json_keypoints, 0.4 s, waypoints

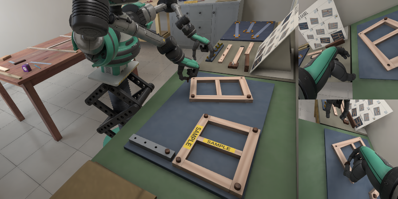R 431 -65 79, -1 -1 -100, 75 67 -1, 4, tips 18 33 106, 18 59 108, 7 45 63, -10 43 56, -22 42 51. L 460 163 93, 4 -18 -98, -98 -18 -1, 64, tips 15 -7 124, 24 -86 125, 7 -86 125, -10 -41 66, -21 -39 60. Base. Camera 603 -827 519, -38 73 -56, 92 37 -13
{"right": {"points": [432.7, -64.0, 198.6, 422.5, -72.9, 78.7, 440.3, -57.1, 78.4], "thumb": [18.1, 32.9, 106.3], "index": [18.2, 58.7, 108.2], "middle": [6.7, 44.9, 62.7], "ring": [-10.0, 42.6, 55.9], "little": [-21.9, 41.7, 51.3]}, "left": {"points": [455.3, 184.7, 210.7, 418.9, 156.1, 92.3, 501.7, 170.9, 93.2], "thumb": [14.9, -6.9, 124.4], "index": [23.6, -86.0, 125.1], "middle": [6.5, -86.1, 125.1], "ring": [-9.6, -40.6, 66.4], "little": [-21.4, -38.9, 59.7]}, "base": [0.0, 0.0, 0.000]}

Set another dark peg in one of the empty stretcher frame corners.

{"right": {"points": [438.5, 26.9, 189.8, 430.7, 19.9, 69.9, 445.8, 33.0, 69.8], "thumb": [18.1, 38.0, 104.1], "index": [19.7, 50.8, 104.2], "middle": [6.7, 44.9, 63.3], "ring": [-10.1, 42.7, 55.5], "little": [-21.5, 41.7, 51.4]}, "left": {"points": [455.2, 185.5, 210.3, 418.9, 156.7, 91.9, 501.5, 171.5, 92.8], "thumb": [15.6, -6.6, 124.5], "index": [23.6, -85.9, 125.1], "middle": [6.6, -85.7, 125.2], "ring": [-9.7, -40.6, 66.6], "little": [-21.0, -39.0, 59.0]}, "base": [0.0, 0.2, 0.000]}
